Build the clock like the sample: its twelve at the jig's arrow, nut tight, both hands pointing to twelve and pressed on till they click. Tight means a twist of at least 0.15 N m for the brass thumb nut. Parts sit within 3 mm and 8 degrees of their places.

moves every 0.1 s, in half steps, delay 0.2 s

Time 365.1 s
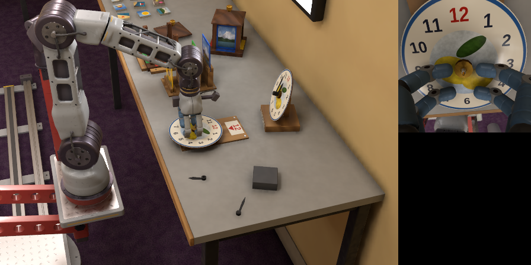C539 R498778596500600500543500410028t518478631i518522630m482521630r482479631e408684594

R515500490500382500500
R516500492500380500500
R517502496500380500500
R517500501500382500500
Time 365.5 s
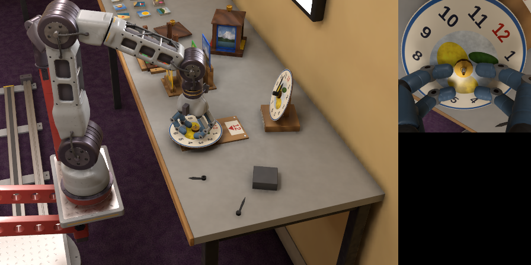C539 R501778593500600500597500474028t518478630i518522630m482521630r482479631e411684594

R518500505500382500500
R517500508500382500500
R515500512499382498500
R512500514499382498500
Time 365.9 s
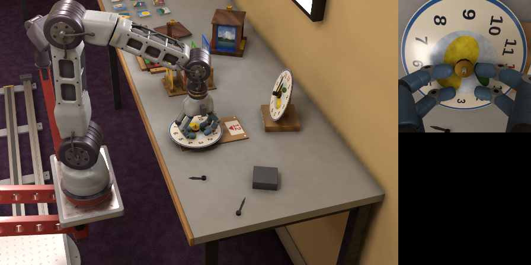C539 R505778594500600501582500557028t518478630i518522630m482521630r482479631e415684594

R507500514500382500500
R504500517500382500500
R500500519500382500500
R498500518500382500500
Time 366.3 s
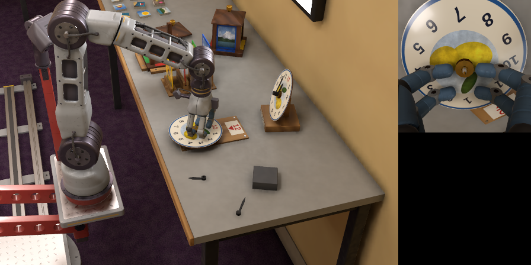C539 R507778597500600501510499600028t518478630i518522630m482521630r482479631e417685594

R494500516500382500500
R490500514500384500500
R488500510500394500500
R488502508500408500500
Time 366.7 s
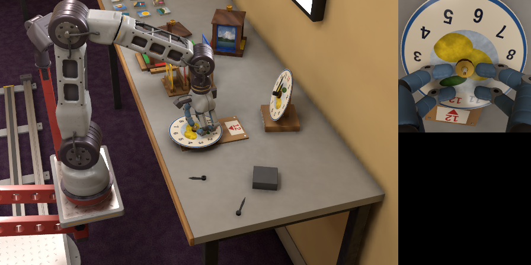C539 R506778600500600501439499579028t518478630i518522630m482521630r482479631e416684594

R491500504500428500500
R492500503500450500500
R497500502500474500500
hold
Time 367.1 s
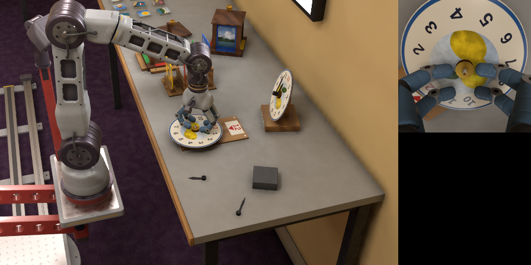C539 R504778602500600500403499526028t518478630i518522630m482521630r482479631e414684594

R500500500500498500500
hold
hold
R500500500500504500500t500502500i500498500m500499500r500502500
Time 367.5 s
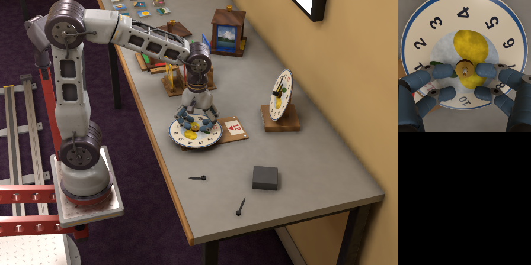C539 R503778602500600500402499522028t518478630i518522630m482521630r482479631e414684594

R500500500499506498500t500505500i500495500m500495500r500505500
R503500501499512498500t500505500
R504500499500522500500t500504500i500495500m500495500r500505500
R506500498500540500500t500498500i500500499m500495500r500505500
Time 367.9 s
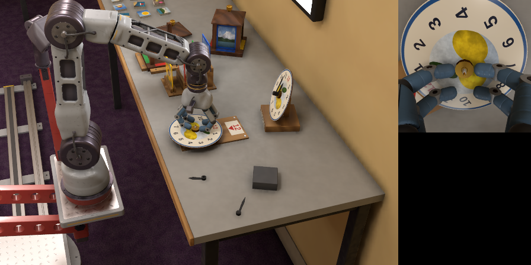C539 R504778602500600500404500527021t518482631i518519631m482518630r482483631e414684594

R508500497500560500500i500500499m500495500r500505500
R510500493500584500500m500495500r500505500
R511500488500600500500t500504498i500494498m500496498r500505497
R510500486500608500500t500513494i500483491m500485490r500515490
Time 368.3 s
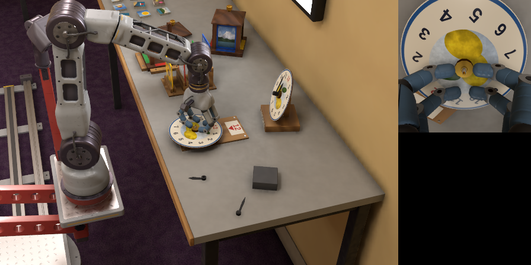C539 R505778601500600500423500564022t518480631i518519630m482512630r482488631e415684594

R509502485500610500500t500514493i500480489m500484488r500516488
R503502483500610500500t500512494i500482490m500489493r500511493
R502502484500610500500t500513493i500479489m500488493r500512494
R499502484500612500500t500514493
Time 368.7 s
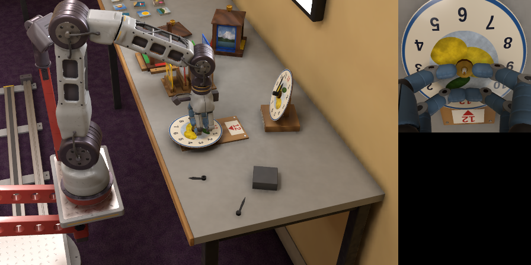C539 R507778598500600500492500600019t518483630i518517630m482506626r482495626e417685594

R495502484500612500500i500478487m500487492r500513492
R491502487499610498500t500515492i500477487m500486491
R490504488499610498500t500516491i500477486m500485490r500514491
R486504490502610499500t500516490i500476485m500484490r500515490
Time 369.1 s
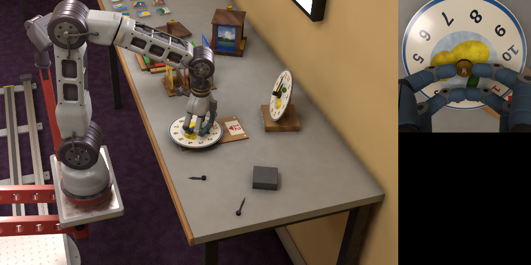C539 R506777595500600500567500574018t518483631i518517630m482506627r482495627e416684594

R486504493502610499500
R485504495500612500500t501517490i500475484m500483489r500516489
R484504498498610501500t501518489i500474483m500483487r500517488
R485504503500606500500
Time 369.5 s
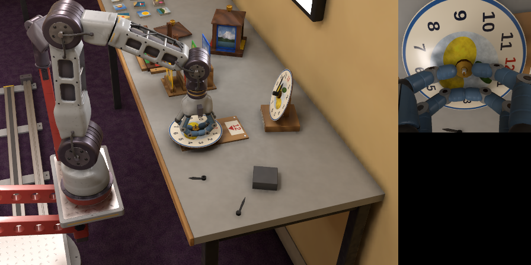C539 R503777593500600501600500503018t518483631i518517630m482506628r482495627e413684594

R486504504499600498500t500519488i500473481m500482486r500518486
R488504508500588500500i500472481m500481486
R491504508500576500500
R493504507500564500500t500518488i500473481m500482486
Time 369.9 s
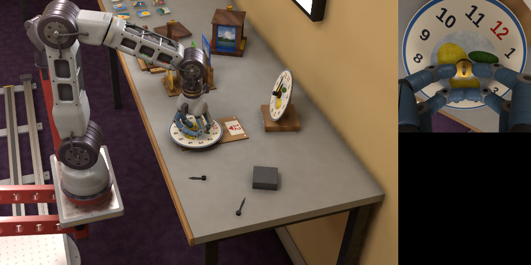C539 R500777594500600501577500436018t518483631i518517631m482506627r482495627e409684594

R494504506498554501500i500473482m500482487r500517487
R496504505498550501500
R497504507500548500500
R497504507500548500500t500517489i500474483m500483488r500517488
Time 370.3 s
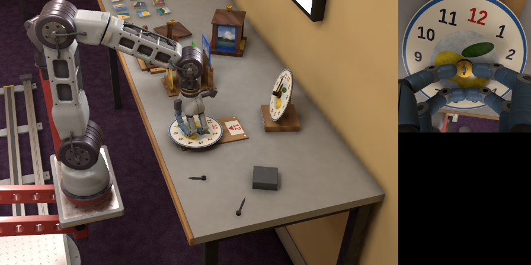C539 R498777596500600500543500410018t518483631i518517631m482506628r482495627e408684594

R497504507500548500500r500516488
R498504508498548501500i500475483
R498504508498548501500m500484488
R500504507500550500500
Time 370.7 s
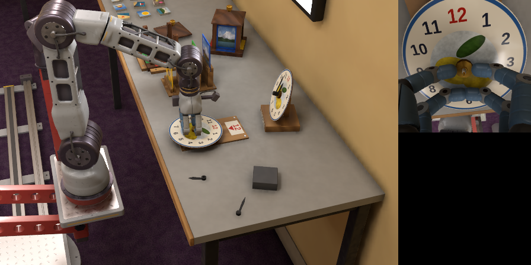C539 R498777597500600500509500400018t517483631i518517631m482506628r482495627e408684594

R500504507500550500500t501518489i500474482m500483487r500517487
R500504507501548502500
R500504507501548502500
R503504508500548500500
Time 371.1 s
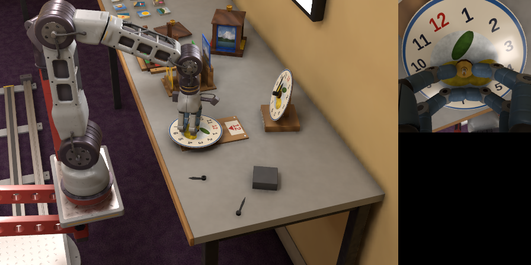C539 R498777599501600500474500404018t518483631i518517631m482506627r482495627e408684594

R503504508500548500500
R504504507500548500500
R504504507501550502500
R506504506501550502500
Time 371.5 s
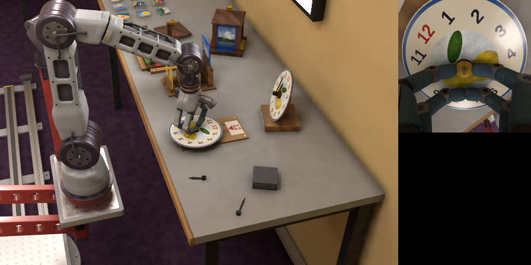C539 R499777600501600500442501419018t518483631i518517631m482506627r482495627e408684594

R506504506499550503500t501517489i499474483m500483488r500516488
R506504506498548501500
R506504506500548500500
R505504504500546500500t499517490i499472480m500481486r500518486
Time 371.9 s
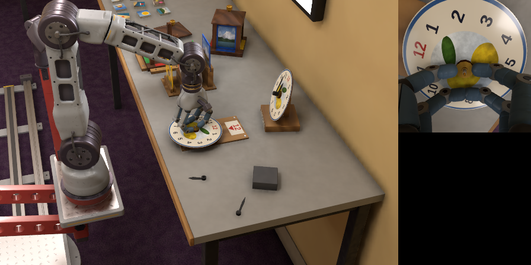C539 R500777601500600499417500445017t519484630i518517631m482506628r482495627e410684594

R505504504501540502500t499518489i499470478m500480484r500520484
R504504502501526502500t499519489
R497500499500486500500t500519488i499470477m500479484
hold
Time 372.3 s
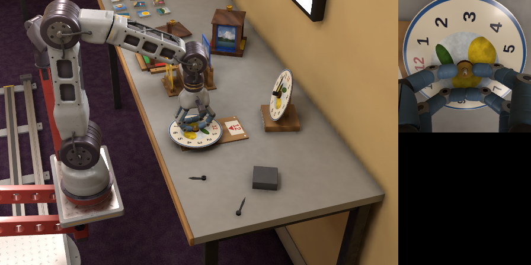C539 R501777602500600499405500469017t518484630i518517631m482506627r482495627e411684594

R498502501
R501502502500500500500
hold
R500500500t500518488i499471478m500480485r500520485
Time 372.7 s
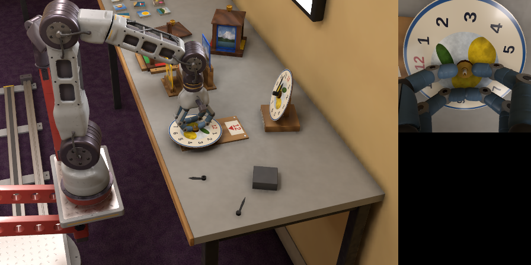C539 R501777602501600499408500460017t519484630i518517631m482506627r482495627e410684594

hold
hold
hold
Rt499511493i500481488m500487491r500513491
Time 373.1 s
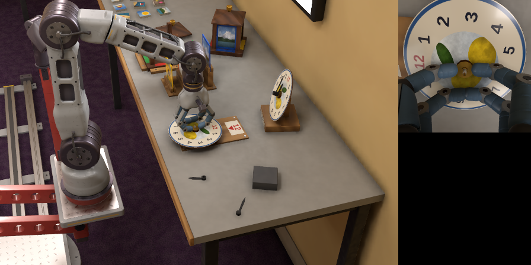C539 R501777602501600499408500460017t519484631i518517631m482506628r482495627e410684594

Rt500502499i500496499m500497499r500503499
Rt500499500i500501500m500500501r500500501
Rm500501500r500499500
Rt500499500i500502500m500502499r500498499
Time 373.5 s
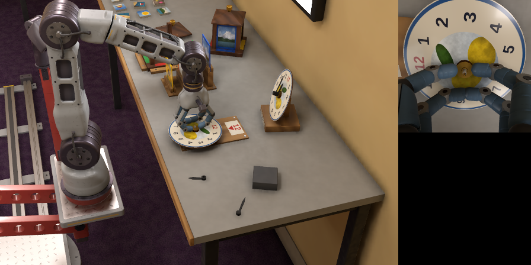C539 R501777602501600499408500460017t519484631i518517631m482507629r482494628e410684594

Rt500498500i500502500
Rt500495500i500504500m500504500r500496500
Rt500494500i500507500m500511502r500489502
Rt500497500i500505499m500511502r500488502
Ri500502500r500491502
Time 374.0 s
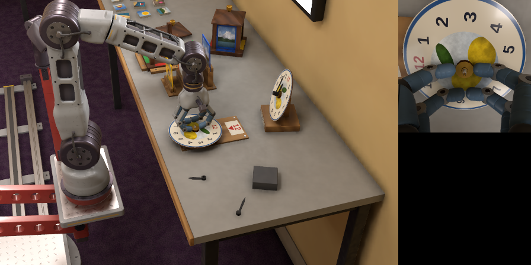C539 R501777602501600499408500460026t519479631i518521631m482512629r482489628e410684594

Rt500501500i500499500m500504501r500495501
Ri500497500m500502501
hold
R500496500r500499501
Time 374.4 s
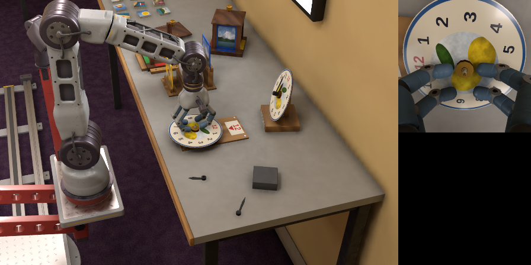C539 R501777602501600499408500460028t519478631i518523631m482520630r482480630e410684594

R500490500m500501500
R500480500
R499474496500498500500
R501472483500490500500
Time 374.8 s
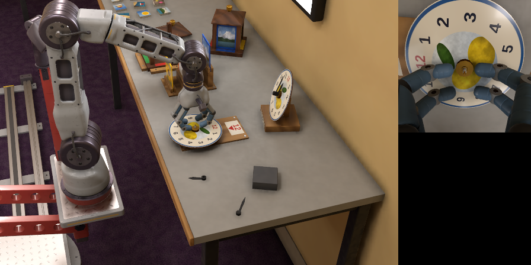C539 R501775602501600499408500460026t519479631i518521631m482521631r482479631e410684594

R503476465500478500500
R505484439501466502500
R508490418501452502500
R510496402500442500500
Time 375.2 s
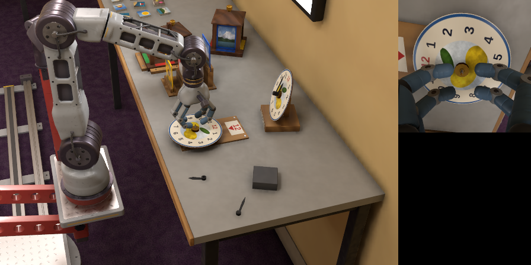C539 R501770594501600500415500447026t519479631i518521631m482521631r482479631e409684594

R510504395498436501500
R510514392498434501500
R510522395498434501500
R509532398497436499500
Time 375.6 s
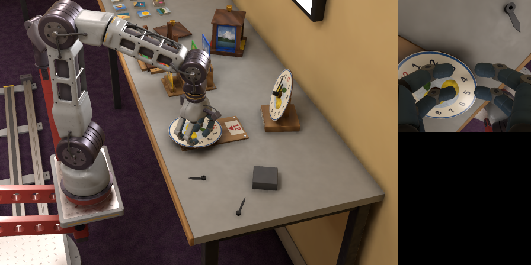C539 R503771572500600501447501415026t519479631i518521631m482521631r482479631e414684593

R509538408499442498500
R506538426500452500500
R506532448498464501500
R505522471497478499500
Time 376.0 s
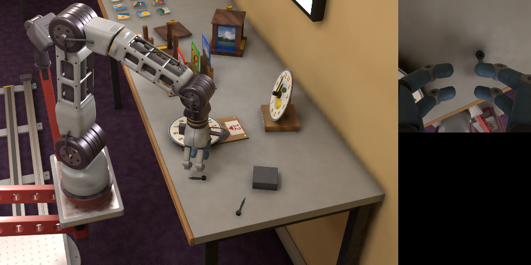C539 R505778553500600501486501401026t519479631i518521631m482521631r482479631e422685589

R501512487497490499500
R499506496
hold
hold
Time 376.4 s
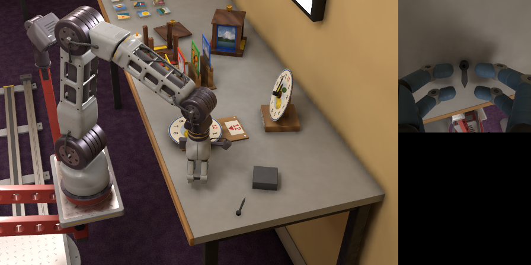C539 R505781549500600500496500400026t519479631i518521631m482521631r482479631e425685587

hold
R501502502
R501506502502500499500
R501510502
R499510503
R498510501
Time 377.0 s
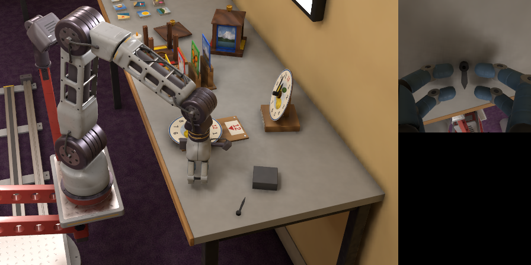C539 R505782549500600500496500400026t519479631i518521631m482521631r482479631e425686587

R500508500
R502508499
R500506500
R500506500
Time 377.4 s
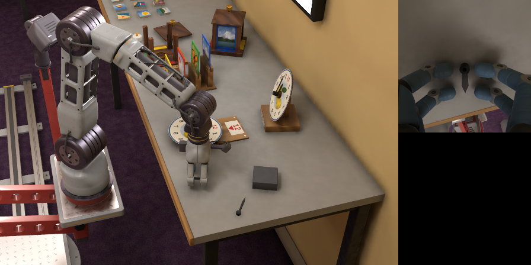C539 R505784549500600500496500400026t519479631i518521631m482521631r482479631e426686587

R500504500
R500504500
R500500500
hold
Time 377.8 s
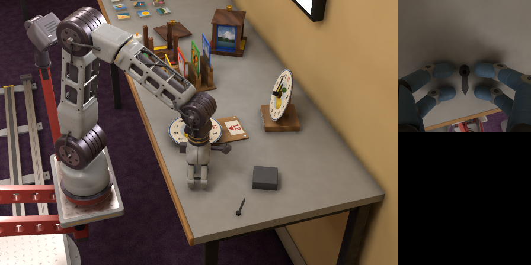C539 R505785549500600500496500400026t519479631i518521631m482521630r482479631e426686587

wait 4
Rt500503500i500497500m500498500r500503500
Rt500505500i500495500m500495500r500505500
Ri500495500r500505500
Rt500503500i500495500m500495500r500505500
Rt500503500i500495500m500495500r500505500
Ri500495500m500495500r500505500
Rt500503500i500495500m500495500r500505500
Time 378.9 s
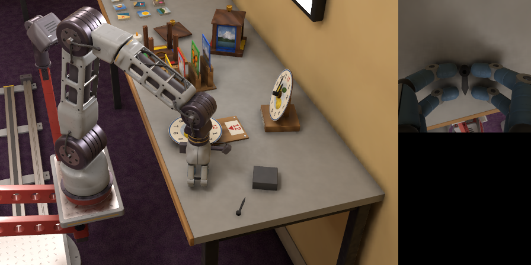C539 R505785549500600500496500400015t519484631i518515631m482516630r482485631e426686587

Rt500504500i500495500m500495500r500505500
Rt500499500i500500499m500495500r500505500
R500502500t500500499i500498499m500498499r500502499
Rt500504497i500492496m500493496r500507496
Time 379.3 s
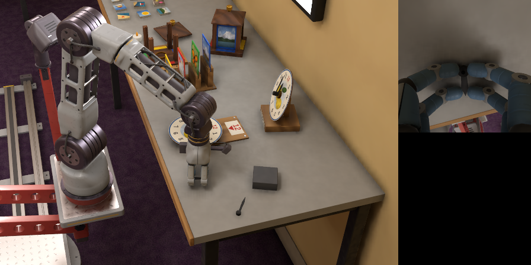C539 R505785549500600500496500400009t519486631i518511631m482511631r482489631e426686587

Rt500508495i500488493m500489492r500512492
Rt500509495i500487492m500486491r500514491
hold
hold
